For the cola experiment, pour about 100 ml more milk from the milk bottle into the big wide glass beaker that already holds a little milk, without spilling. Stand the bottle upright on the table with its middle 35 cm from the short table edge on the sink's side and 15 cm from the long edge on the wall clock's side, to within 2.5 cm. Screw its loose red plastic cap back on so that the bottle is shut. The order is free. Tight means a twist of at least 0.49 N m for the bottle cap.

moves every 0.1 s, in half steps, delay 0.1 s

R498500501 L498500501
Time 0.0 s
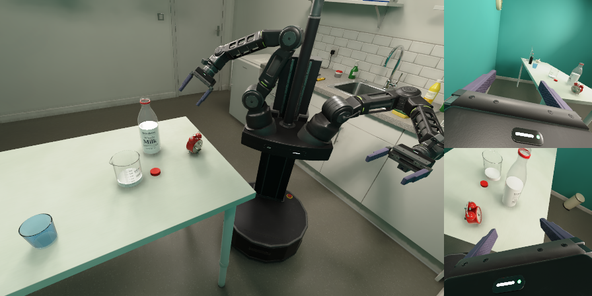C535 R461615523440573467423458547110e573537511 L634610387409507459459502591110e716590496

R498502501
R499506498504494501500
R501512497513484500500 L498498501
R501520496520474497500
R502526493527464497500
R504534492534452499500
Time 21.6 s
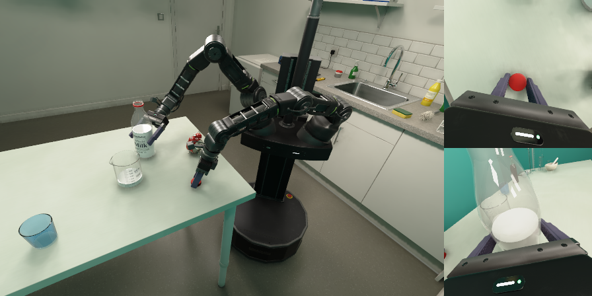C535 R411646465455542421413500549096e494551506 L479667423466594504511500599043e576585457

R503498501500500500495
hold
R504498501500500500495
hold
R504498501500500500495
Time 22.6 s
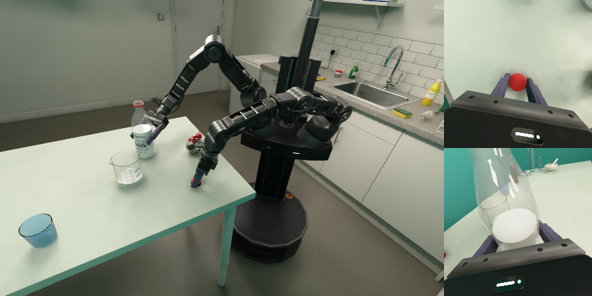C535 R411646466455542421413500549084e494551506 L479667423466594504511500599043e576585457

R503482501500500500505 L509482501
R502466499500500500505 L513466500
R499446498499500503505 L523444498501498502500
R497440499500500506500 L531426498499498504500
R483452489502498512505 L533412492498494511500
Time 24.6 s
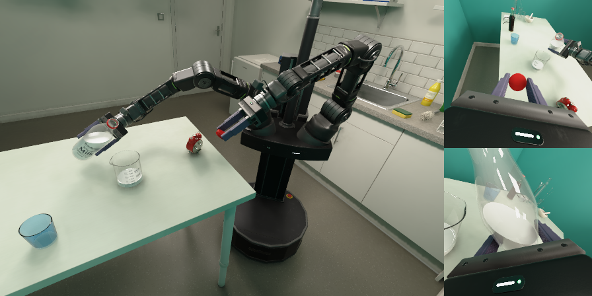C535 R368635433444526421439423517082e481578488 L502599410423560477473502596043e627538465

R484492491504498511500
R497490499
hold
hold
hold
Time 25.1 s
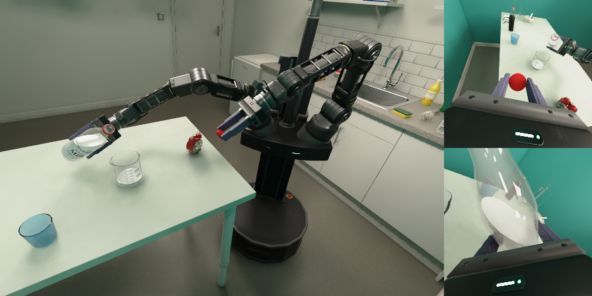C535 R365635430444525421443419515082e480581487 L502599410423560477473502596043e627538465

hold
R501492504
R501490504
hold
hold
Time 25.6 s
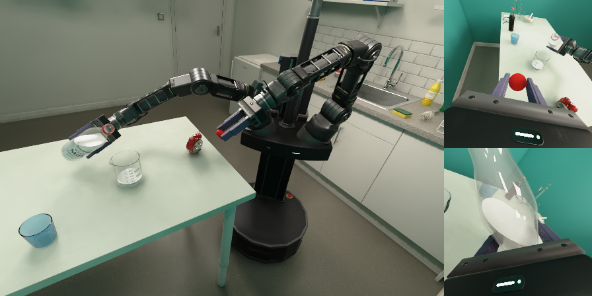C535 R364635430444525421443419515082e480581488 L502599410423560477473502596043e627538465

hold
R497500503503500516500
R491508503507500527500
R491510503507500527500
R495506504507500525500
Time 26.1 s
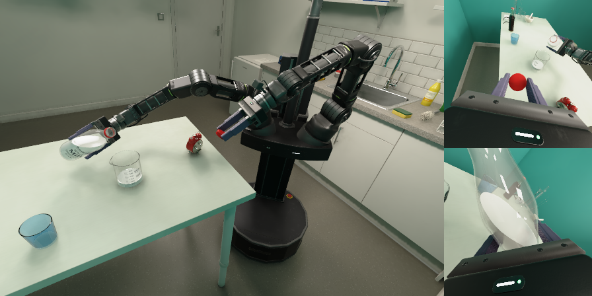C535 R363637431441520422454412512082e478585487 L502599410423560477473502596043e627538465

R499502503506500523500
R501502502505500521500
R501498502505500520500
R501496504504500518500
R501492504504500518500
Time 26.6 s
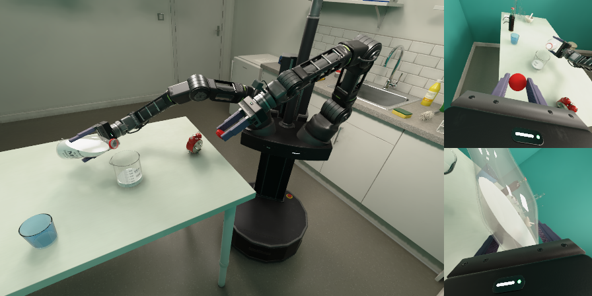C535 R361639431438512422473404507082e477589486 L502599410423560477473502596043e627538465

R501488502503500516500
R501484502505500513500e501510491
R503482501504500511500e500506494
R503480501501500510500e499504498
R501480502501500508500
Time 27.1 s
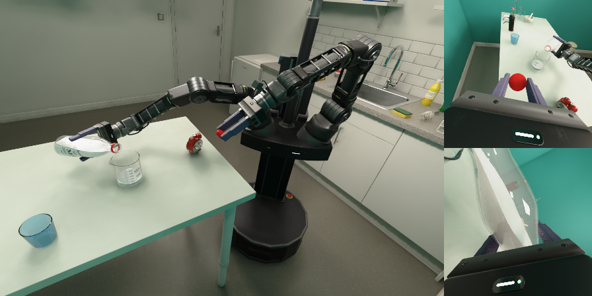C535 R361637431437507423485401504082e478590485 L502599410423560477473502596043e627538465

R503482501502500506500
R503486501501500504500
R503488501
R503490501501500502500
hold
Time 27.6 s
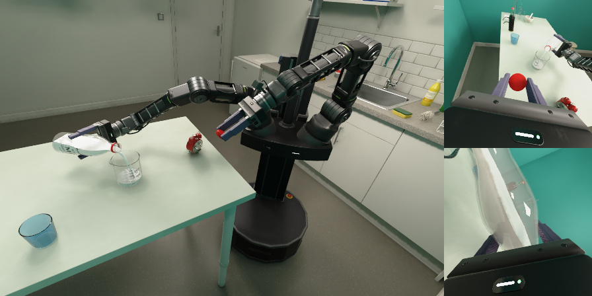C535 R360635431437505423489401503082e478589485 L502599410423560477473502596043e627538465

hold
R505494502
hold
hold
hold
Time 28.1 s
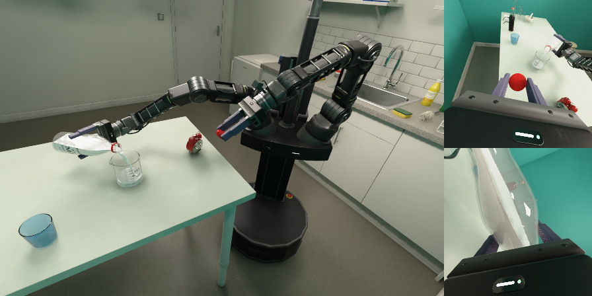C535 R361635431436505423489401503082e478589485 L502599410423560477473502596043e627538465

hold
hold
hold
hold
hold
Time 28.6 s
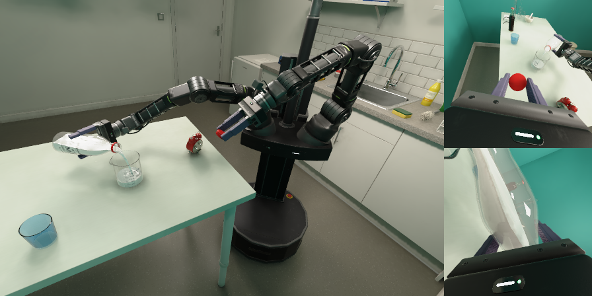C535 R361635431436505423489401503082e478589485 L502599410423560477473502596043e627538465

hold
hold
hold
hold
hold
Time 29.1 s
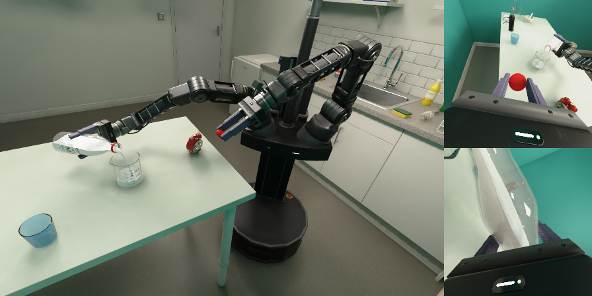C535 R361635431436505423489401503082e478589485 L502599410423560477473502596043e627538465

hold
hold
hold
hold
hold
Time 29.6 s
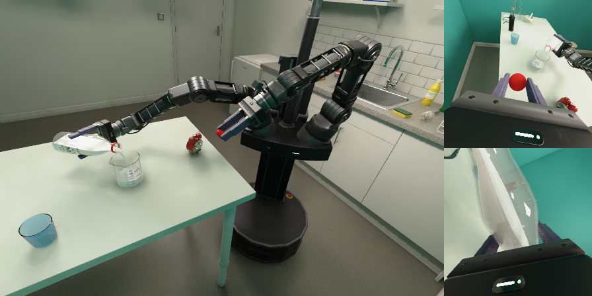C535 R361635431436505423489401503082e478589485 L502599410423560477473502596043e627538465

hold
hold
hold
hold
hold
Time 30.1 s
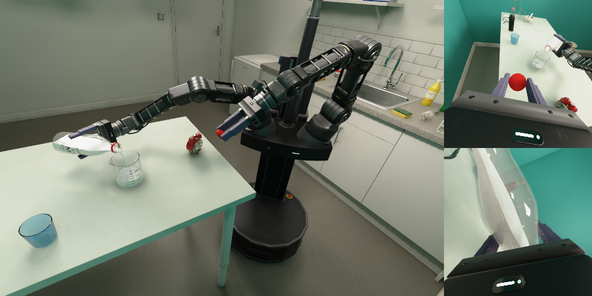C535 R361635431436505423489401503082e478589485 L502599410423560477473502596043e627538465

hold
hold
hold
hold
hold
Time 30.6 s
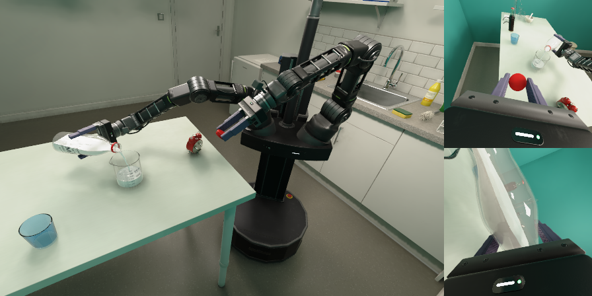C535 R361635431436505423489401503082e478589485 L502599410423560477473502596043e627538465

hold
hold
R503494501
R504504501498500494500
R507514502495500487500
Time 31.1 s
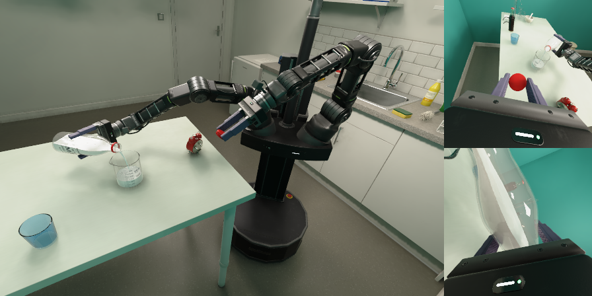C535 R360635431437505423489401503082e478589485 L502599410423560477473502596043e627538465

R507514502493500481500
R507508502493500475500
R507494502494500470500
R509484501492500467500
R512476498491500469500
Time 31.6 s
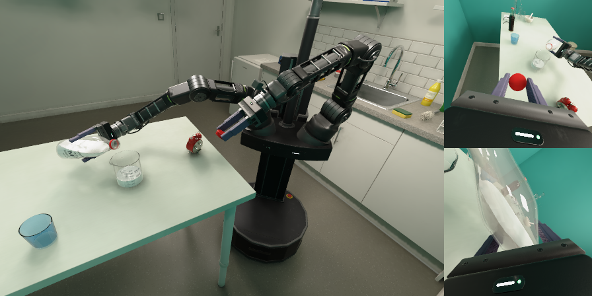C535 R362639431439516422465407509082e478586487 L502599410423560477473502596043e627538465

R520472495492500471500
R533458492494498477500
R547440488494494483500
R561428481494492489500e533438497
R570422477495492493500
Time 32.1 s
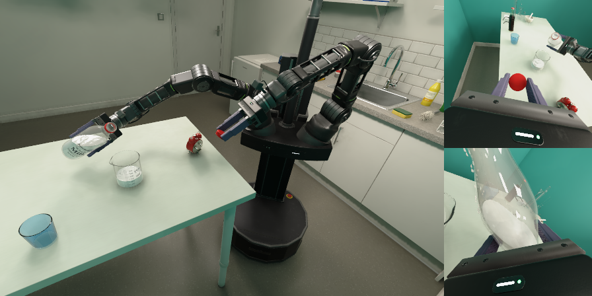C535 R370629428446525420442419514082e484572488 L502599410424560477473502596043e627538465

R580420474497490497500
R582426475497488497500
R587436471494488496500
R591448470494488496500
R597460468496486495500
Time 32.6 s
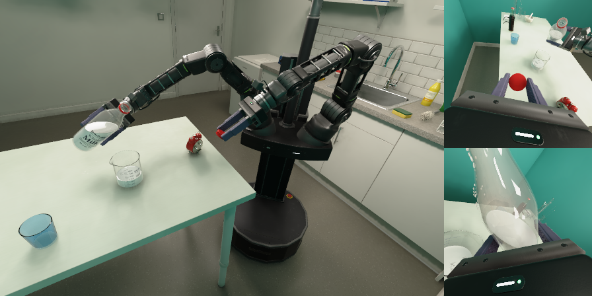C535 R392611421455524414436424512082e497552494 L502599410424560477473502596043e627538465

R602468466495486493500
R606474465494486494500e536464530
R608478464494486494500
R608482464494486494500
R607488466494486494500
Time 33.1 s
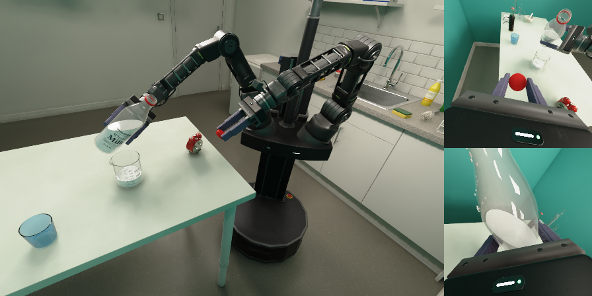C535 R419605412467523408429430508081e507542505 L502599410424560477473502596043e627538465

R603500468496486495500 L504492505496502501500
R601512467496486495500 L503484509494506502500
R597528468494488494500 L500478513491508503500
R592542472494488494500 L498474518487512505500
R582550475496490495500 L500472517487514505500
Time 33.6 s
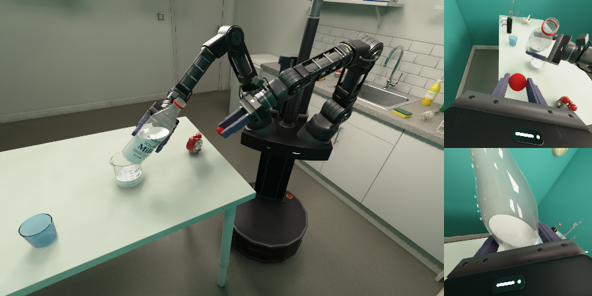C535 R446610403479520404423436503082e510540507 L501596412421557477477507597043e629537465

R575548478496490495500 L500470517487512507500
R562540482497492497500 L501476515489510506500
R545528488499494498500 L500482513492508503500
R524512496
hold
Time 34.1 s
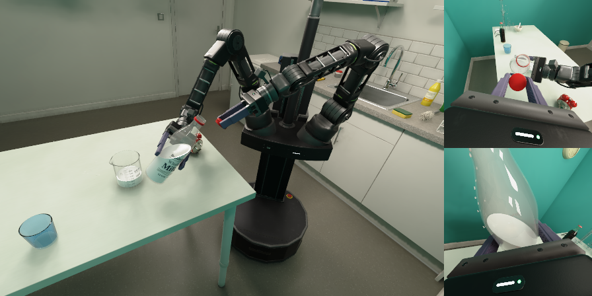C535 R462622397487519403420439499082e509542499 L501590415417553480486516598043e632537465

L503498503
R503494501
hold
hold
R503494503498500501490 L489490500508508504490
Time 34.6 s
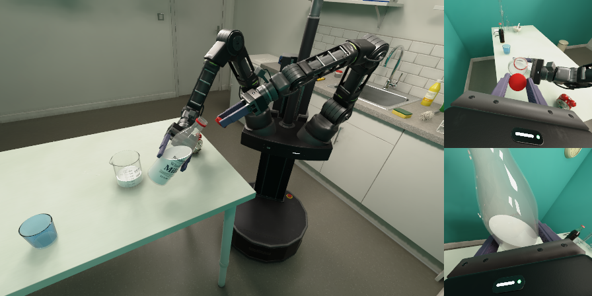C535 R462622397487519403420439499082e509542499 L501590415417553480486516598043e632537465

L473484497515514507500
L464480494521518512500
L462476494522520514500
R503494501 L468478494519518512500
R503494501501500502490 L475486496514514510500
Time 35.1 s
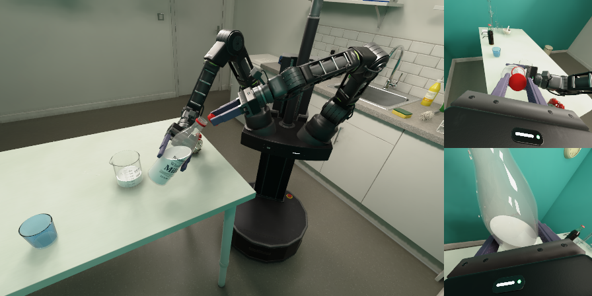C535 R462622397487518403420440499080e509542499 L492586413412548500500500600042e627546450

R503494501501500502490 L480500498508508506500
R503492503499500503490 L484512502
L488510508
L494502513496496499500
L498498513492494496500
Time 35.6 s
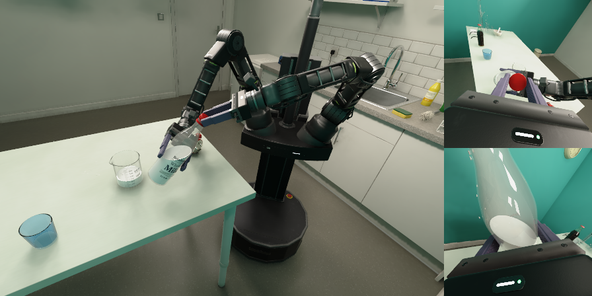C535 R462622398487518403421439499079e509542500 L487587414411545507505495600043e623549447

L500498511492492494500
L499500509487488494500
L499502504482484491500
L501502502481484490500
L500500500481484490500
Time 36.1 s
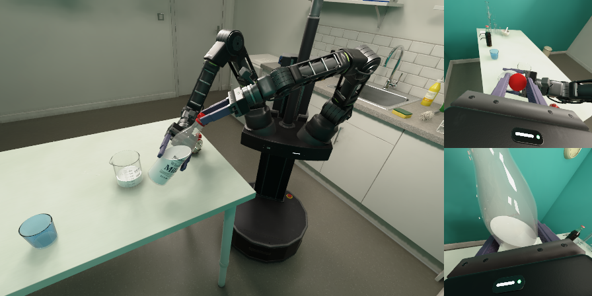C535 R462622398487518402420440499079e509542499 L486588415414550491494507600042e621543458

L501504496485486493500
L501504496490492497500
L499504498497496499500
R504494501
hold
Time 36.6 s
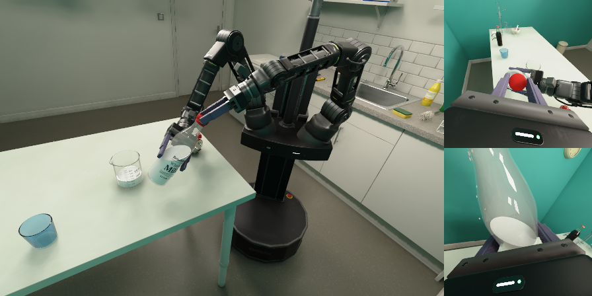C535 R462622397488518402420440499078e509543499 L485588414417553480487516598042e618541463

hold
L502504499497500499512
hold
hold
L503502497
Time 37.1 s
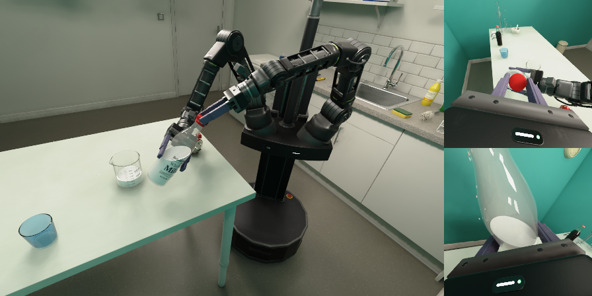C535 R462622397487518403420440499078e509543499 L485588415417553481487516598042e618541463

hold
hold
L503498503500498500500
L503498503502496489500
L503498503507494476500
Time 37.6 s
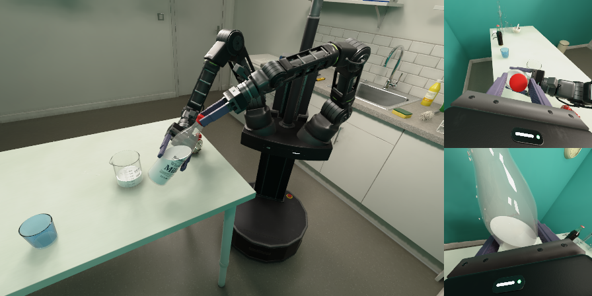C535 R462622397487518403421439499078e509542500 L485589414419554480486516598054e616541465

L503498503506492470500
L505500502506490468500
L505500502506492470500
L505500502507492476500
L505500502504496486500
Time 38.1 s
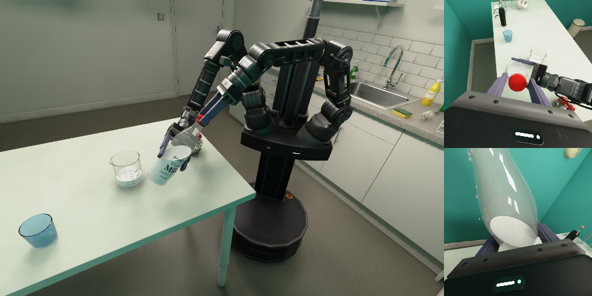C535 R462622397487518403421439499078e509542499 L485589414438575479483514598054e601546468

hold
hold
hold
hold
hold
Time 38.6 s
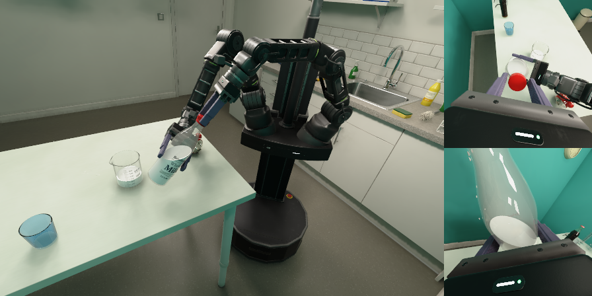C535 R462622397487518403421439499078e509542500 L485589414441578479483513598054e600547468

hold
hold
L505498502
L506498504500500500460
L504498505500500500460
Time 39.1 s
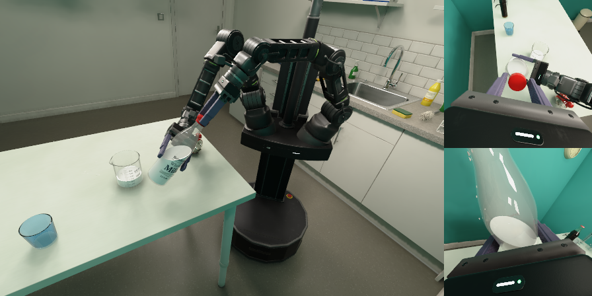C535 R462622397487518403421439499078e509542500 L486590415441578479483513598054e600547468

L503498503500500500460
L503500501498500501460
L503500503500500500460
L503498503500500500490
L503498501497502499490
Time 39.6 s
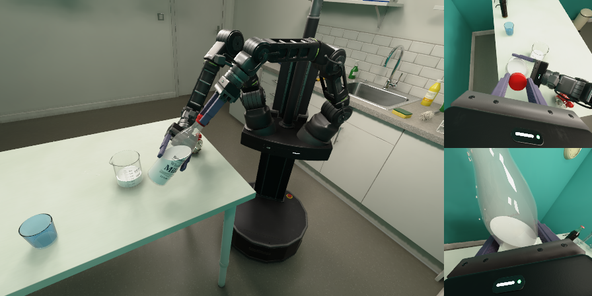C535 R462622397487518402421439499078e509542499 L486590415441578479483514598042e600547469

R503494501503498501500 L503498501483522495490
R505496502505494502500 L503500501466544489500
R507496502508490504500 L503500503452562483500
R507496502508490504500 L503498501443576482500
R505496502510490503500 L503498501440580481500
